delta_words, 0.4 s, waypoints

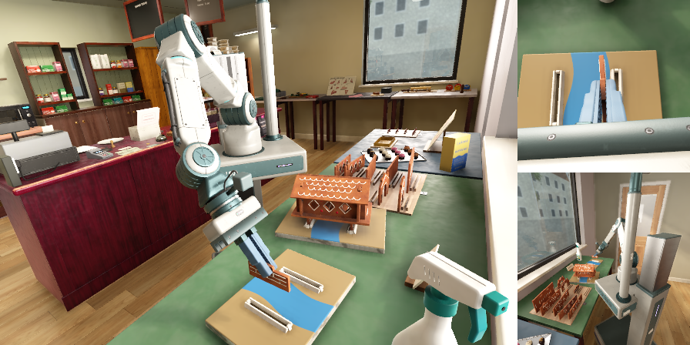R -17 329 410, 50 77 -38, -61 0 -79, 5. Base. Camera 431, -3 34 94, 100 10 0

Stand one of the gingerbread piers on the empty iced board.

R left 7 down 33 near 16 tipnear 1 cw 3 open 1 B500500500
